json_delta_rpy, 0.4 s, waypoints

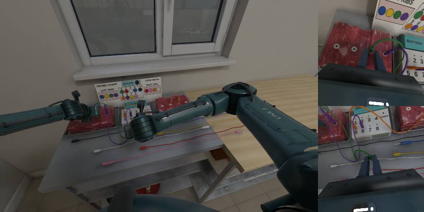R 459 -20 109, 64 6 -77, 9 -100 0, 11. L 646 201 85, 70 -4 -72, -5 -100 1, 19. Base. Head -14 39. Camera 113 -21 513, 75 -19 -63, -25 -97 0

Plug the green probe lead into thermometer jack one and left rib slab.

{"right": {"position": {"x": 60.9, "y": 58.0, "z": 13.4}, "rotation": {"roll": 0.3, "pitch": 0.1, "yaw": 12.9}, "grip": 0.00}, "left": {"position": {"x": -90.1, "y": 29.7, "z": 64.3}, "rotation": {"roll": 0.5, "pitch": 4.0, "yaw": 1.4}}, "base": {"forward": 0.0, "left": -0.1, "turn_left": 0.0}}
